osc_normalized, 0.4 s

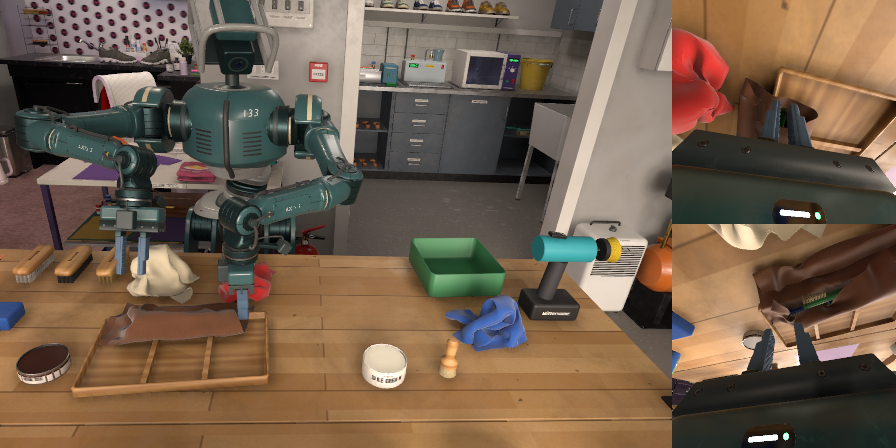R 559 -118 119, 42 -1 -91, 1 100 -1, 29. L 575 99 38, 1 0 -100, 99 13 1, 12. Base. Camera 1351 229 604, -90 5 -43, 3 100 6

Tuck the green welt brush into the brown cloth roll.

[0.000, 0.000, 0.000, 0.000, 0.000, 0.000, 0.48, -0.005, 0.002, -0.006, 0.000, 0.000, 0.000, 0.87, 0.000, 0.000, 0.000]
